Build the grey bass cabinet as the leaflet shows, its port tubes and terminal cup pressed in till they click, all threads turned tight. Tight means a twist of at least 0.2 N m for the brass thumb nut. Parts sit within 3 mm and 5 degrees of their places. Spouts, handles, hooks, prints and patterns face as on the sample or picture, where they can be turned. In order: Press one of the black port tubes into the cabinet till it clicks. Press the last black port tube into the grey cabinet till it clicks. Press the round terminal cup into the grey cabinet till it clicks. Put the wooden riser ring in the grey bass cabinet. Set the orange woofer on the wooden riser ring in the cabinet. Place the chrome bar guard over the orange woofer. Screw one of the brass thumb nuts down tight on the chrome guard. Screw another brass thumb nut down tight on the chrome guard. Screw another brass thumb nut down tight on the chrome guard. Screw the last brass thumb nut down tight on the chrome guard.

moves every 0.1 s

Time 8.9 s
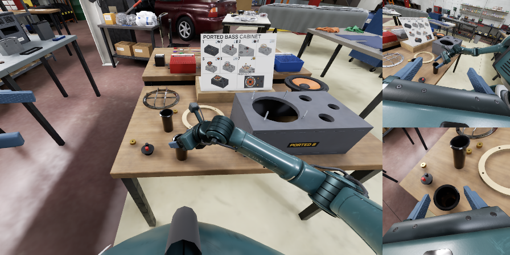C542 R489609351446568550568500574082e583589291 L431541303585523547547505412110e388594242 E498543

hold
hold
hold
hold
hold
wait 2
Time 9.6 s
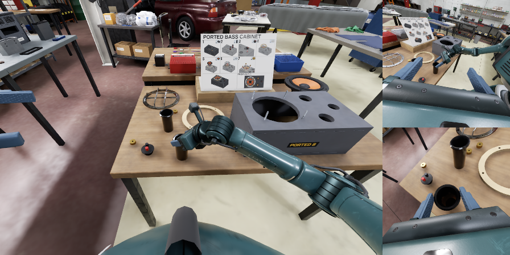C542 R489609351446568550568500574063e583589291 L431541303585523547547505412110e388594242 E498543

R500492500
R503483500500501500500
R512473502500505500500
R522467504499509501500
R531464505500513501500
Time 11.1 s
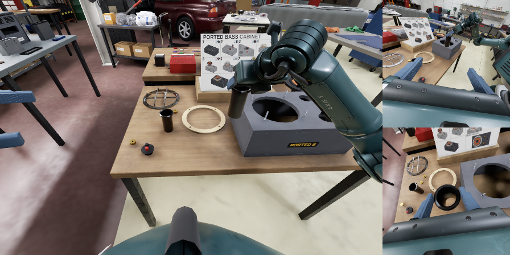C542 R539556359493568573600501509063e599564298 L431541303585523547547505412110e388594242 E498543

R541468505500517500500e522459497
R544471505500517500500e521462493
R546476505500517500500e519471490
R547482505500517500500e517475488
R547488506500518500500e516480487
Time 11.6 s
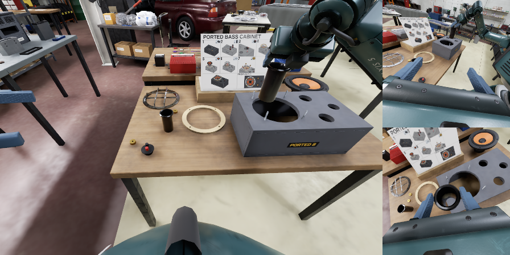C542 R564543362517568571597501476063e610545293 L431541303585523547547505412110e388594242 E498543

R550494506500518500500
R552500505500518500500
R552505505500518500500
R552509505500517500500
R551513505500516500500
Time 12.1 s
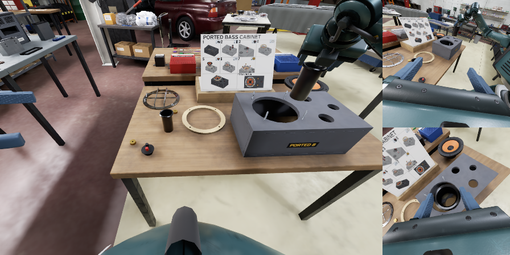C542 R593545365539568562584501446063e617543286 L431542303585523547547505412110e389594242 E498543

R552515506500517500500
R552515505500517500500
R551516505500517500500
R549515505500516500500
R547515504500515500500
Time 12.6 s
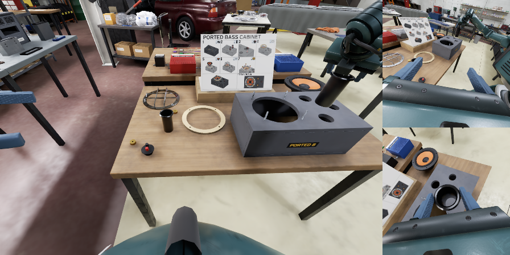C542 R621553368556568546563501422063e620545281 L431542303585523547547505412110e389594242 E498543

R538517503500512500500
R526518502500509500500
R513515501500505500500
R504511500
R500505500
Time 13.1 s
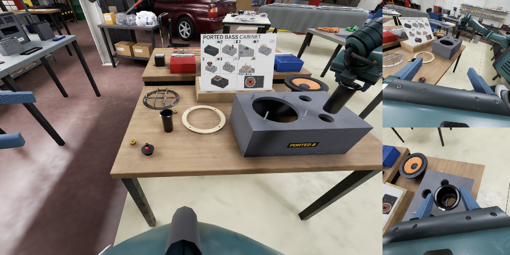C542 R631561368561568540554501416063e621548280 L431542303585523547547505412110e389594242 E498543

hold
hold
hold
Re502492499
R499499501e504486496
Re503483498
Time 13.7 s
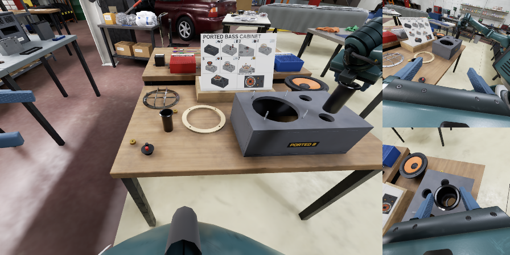C542 R631561368561568540554501416063e622544279 L431541303585523547547505412110e388594242 E498543

Re503485497
R500499500e503485496 Le500500500
R499499500500500499500e501485496
Re501485497
Re501486497
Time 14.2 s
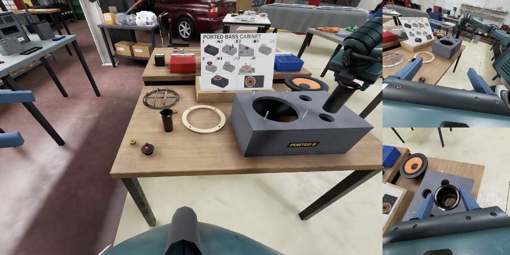C542 R631561368562568539554500416063e623536278 L431541303585523547547505412110e388594242 E498543

R500499500e501486496
Re500487498
hold
hold
hold
R500500500
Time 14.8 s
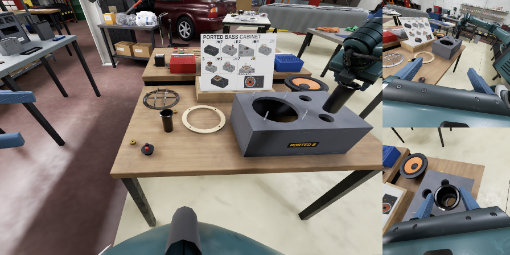C542 R631561368561568539554500416063e623531277 L431541303585523547547505412110e388594242 E498543

R500502500
R501505500
R502506500500500499500
R501505500
R501505500
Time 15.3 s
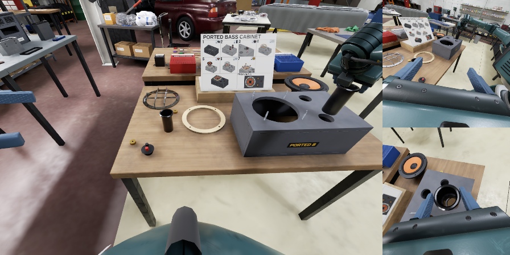C542 R632563368562568539554500416063e623532277 L431541303585523547547505412110e388594242 E498543

R501505499
R501505499
R501505500
R501505500500500499500
R501504500
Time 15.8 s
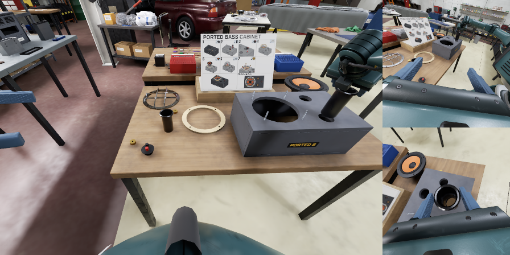C542 R632566368562568539554500416063e623533277 L431541303585523547547505412110e388594242 E498543

R501504500
R501505500499500500500
R501506500
R500505500
R500505500
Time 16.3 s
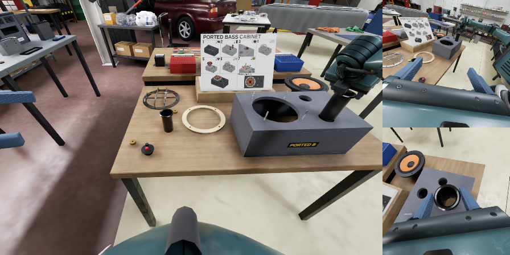C542 R633569368563568539554499416063e623534277 L431541303585523547547505412110e388594242 E498543

R500505500
R500505500
R500505500
R500505500
R500504500
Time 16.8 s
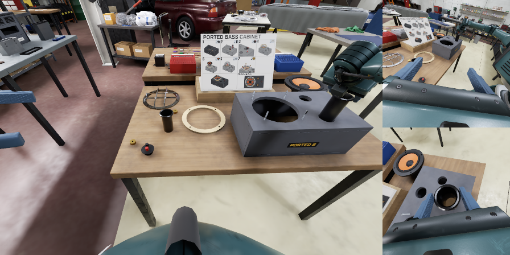C542 R633572368563568539554499416063e623535277 L431541303585523547547505412110e388594242 E498543

hold
hold
hold
R500507500
R501515500
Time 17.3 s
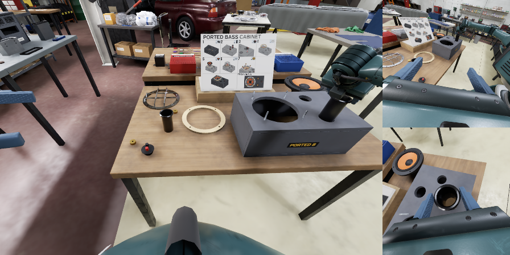C542 R633575368563568539554499416063e623535277 L431541303585523547547505412110e389594242 E498543

R501522500
R500526500
R500527500
R500527500
R500523500
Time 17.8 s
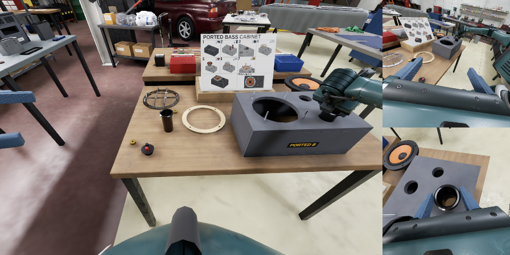C542 R633589368563568539554499416063e623539277 L431541303585523547547505412110e388594242 E498543

R500517500e499502503
R500512500500500499500e499501501
R500509500501501499510e499500502
R501506500500500500507e499501502
hold
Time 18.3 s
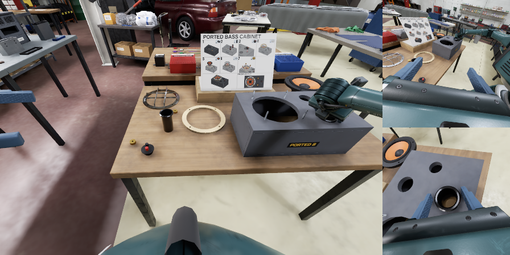C542 R633594368563567539554498416070e623540278 L431541303585523547547505412110e388594242 E498543

hold
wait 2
R500496499
R499492499500501500476
R499493500
hold
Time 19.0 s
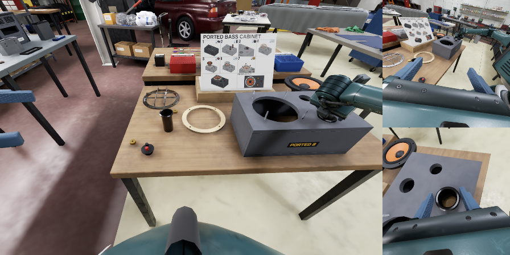C542 R633591367563567538553498415058e623540278 L431541303585523547547505412110e388594242 E498543

hold
hold
hold
hold
R500503500
R500507500
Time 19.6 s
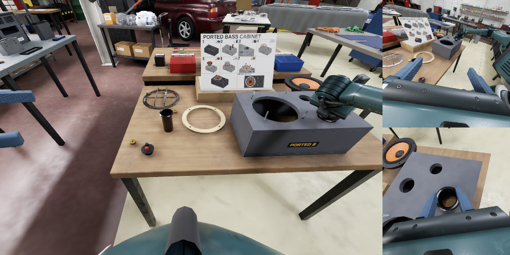C542 R633592368563567538553498415046e623540278 L431541303585523547547505412110e388594242 E498543

R500509500
R500509500
R501512499
R501516499
R501519499
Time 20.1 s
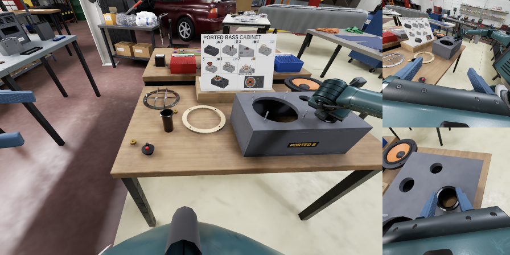C542 R633593368564566540553499415046e623541279 L431541303585523547547505412110e389594243 E498543

R501521499498500502500
R502522498
R502522498
hold
hold
R501503498
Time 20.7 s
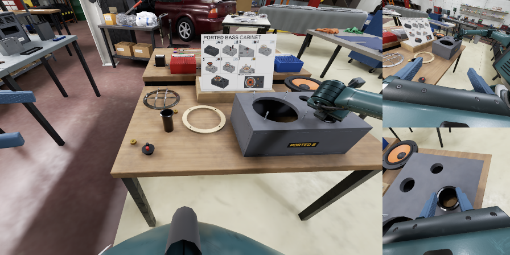C542 R633593369565565540553499415046e623541279 L431541303585523547547505412110e389594243 E498543

R498486498497499504540
R483475503499494502540
R465472505501490500538
R454480508501487500500e496492506
R450485510501485500500e494492509
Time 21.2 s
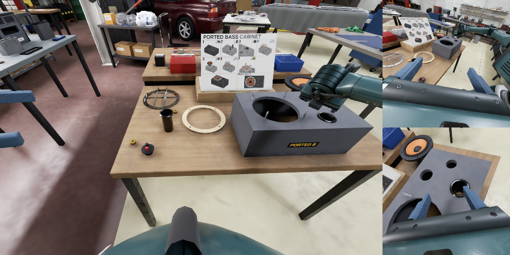C542 R620583370558567547564499423079e622538279 L431541303585523547547505412110e388594242 E498543

R446488509501484499500e492495512
R444490509501484499500e490496514
R445493510501485500500e488496516
R445495510500485500500e487498517
R445497509501484500500e486499517
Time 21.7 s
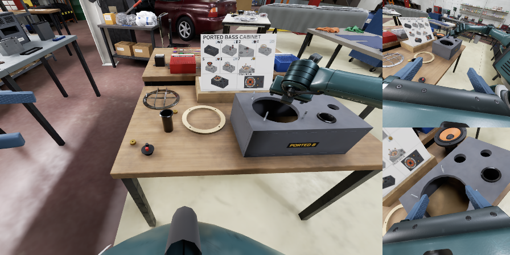C542 R587579376540565564585499447090e616536286 L431542303585523547547505412110e389595242 E498543

R444500509501484500500e485500517
R443501509501484500500e483499518
R444500509501485500500e480498519
R443501509501484500500
R443503509501484500500
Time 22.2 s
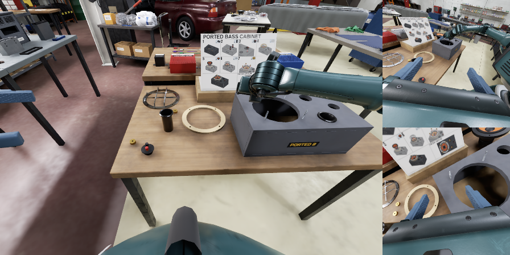C542 R558578381521564574596500472090e606535297 L431541303585523547547505412110e388594242 E498543

R444504508501485500500
R444505508501484500500e474502518
R443507508501484500500e475502516
R444508508501484500500e474505515
R444510507501484501500e473507514
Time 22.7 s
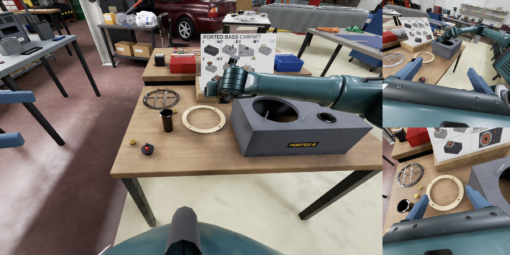C542 R527582385499563578600499502090e592537306 L431541303585523547547505412110e388594242 E498543

R445511507501485501500e471508514
R444513507501485501500e470507512
R446514507501485501500
R445515506501484500500
R445514506501484500500
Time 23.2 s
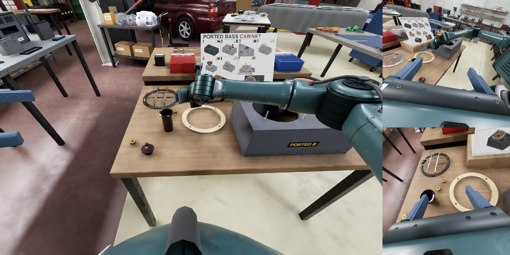C542 R494589390474562574594500534090e574541313 L431541303585523547547505412110e388594242 E498543

R445514506501484501500e463509506
R448516505501485501500e462507504
R461518504501489501500
R474521503501492501500
R488519502
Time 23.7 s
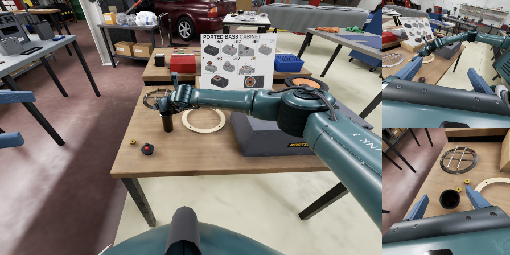C542 R472599392457560568585500553090e556547314 L431541303585523547547505412110e388594242 E498543

R497513501500499500500
R500506500
hold
hold
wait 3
R500505504500500500492
